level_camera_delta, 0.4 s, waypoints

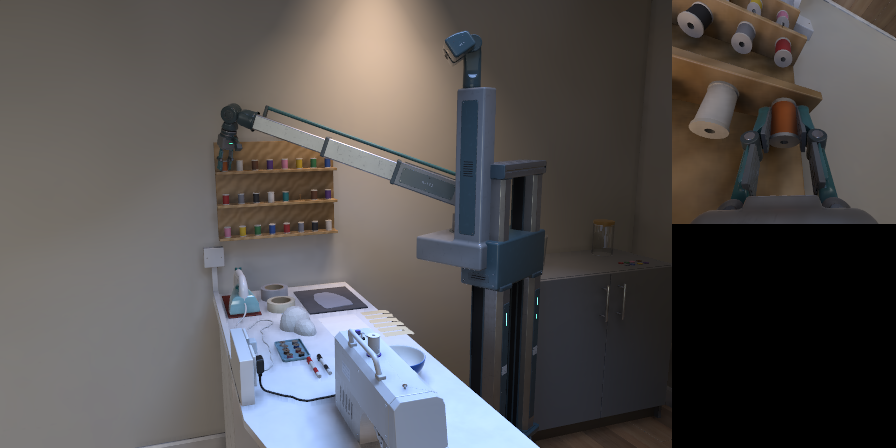R -468 134 2229, -24 93 27, -76 0 -66, 26. Base. Camera 1457, 0 17 99, 100 2 0

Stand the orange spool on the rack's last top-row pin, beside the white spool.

R500501500500500500516
